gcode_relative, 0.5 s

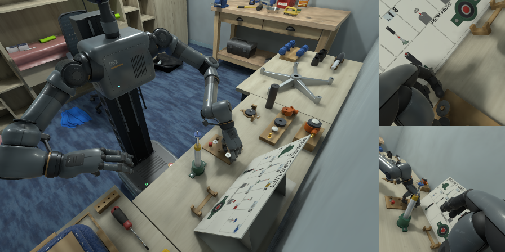R 507 -319 1041, 5 42 -91, 58 73 37, 96, tips 17 -13 122, 29 106 123, 6 107 125, -18 107 121. L 635 124 797, 3 -1 -100, -94 34 -3, 18, tips 17 -22 108, 26 -70 109, 6 -44 75, -13 -41 66. Base. Camera 925 -381 1525, -53 49 -69, 70 71 -4

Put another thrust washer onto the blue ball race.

T2 G91 G1 X0.0 Y0.0 Z0.0 A0.0 B0.0 C0.0 S8.5
T2 M100 (thumb) -0.6 -4.4 0.0
T2 M100 (index) -1.8 9.3 0.1
